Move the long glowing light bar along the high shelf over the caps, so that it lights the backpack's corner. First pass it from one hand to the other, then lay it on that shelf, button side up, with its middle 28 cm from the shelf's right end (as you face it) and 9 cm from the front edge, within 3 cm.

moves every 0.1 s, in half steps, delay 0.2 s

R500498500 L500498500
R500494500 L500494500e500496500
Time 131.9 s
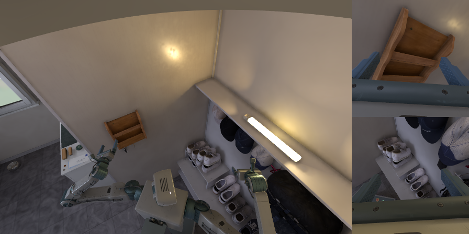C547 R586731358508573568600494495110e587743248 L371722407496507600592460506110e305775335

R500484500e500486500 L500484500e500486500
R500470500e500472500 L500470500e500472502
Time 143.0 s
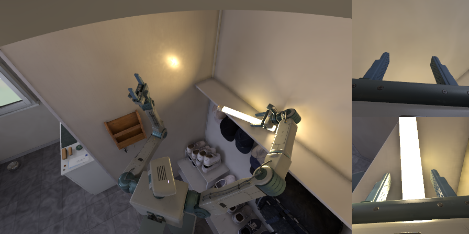C547 R611692420453569555557476578072e586672316 L445604412493406468475533409075e453744439

R401412458532508511500 L619556546523496534500
R396420453532508511500 L621556545521496537500
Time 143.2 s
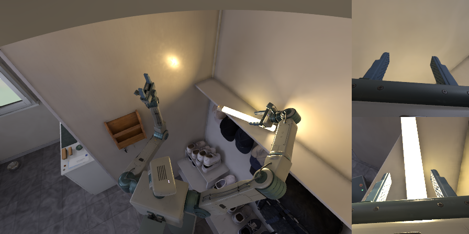C547 R606686419453565560559473576072e583670311 L455608417501408461472538411075e455748439

R395430448532508513500 L623558545518494539500
R395444447530508513500 L624560549516494540500
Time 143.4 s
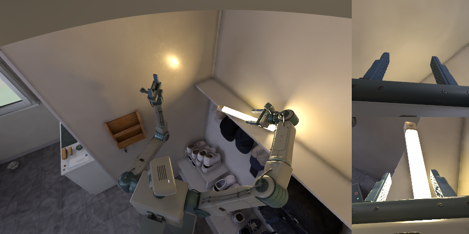C547 R596677415453556568562467571072e580669297 L468614422512412453469541414075e457752438

R399456447530508515500 L624564549515494542500
R409470450528506512500 L624566549515494544500
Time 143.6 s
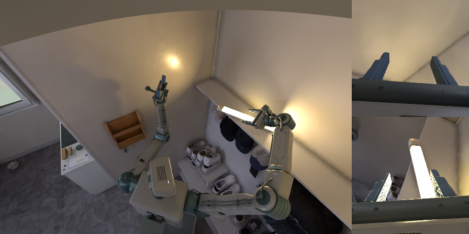C547 R587672411453548574565463566072e577670288 L479619426522417449465542416075e458753437

R418484454526506512500 L623568547515494544500
R436498464521504509500 L621570545513494546500
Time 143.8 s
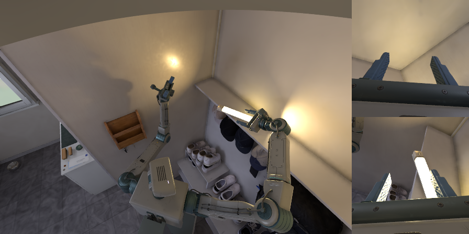C547 R581669407453541578568461562072e577671283 L487623429530421447462542417075e459753437

R456510474517502506500 L618572542513494546500
R475512484 L616574541510492547500
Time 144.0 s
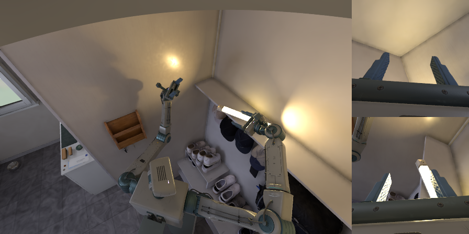C547 R573667403453532582571458556072e576676272 L500631435543430443457539419075e460753436

L612576543510492547500
L606576541510492549500
